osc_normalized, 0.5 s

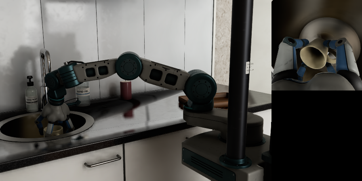R 608 489 846, 34 0 -94, -74 62 -26, 73, tips 0 -47 157, 41 0 157, 0 45 157, -52 0 157. Camera -636 831 1286, 84 -50 -20, -51 -86 -2

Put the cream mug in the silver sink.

[0.007, 0.001, -0.189, 0.000, 0.000, 0.000, 0.27, 0.000, 0.000, 0.000, 0.000, 0.000, 0.000, 0.000, 0.000, 0.000, 0.000, 0.000, 0.000]
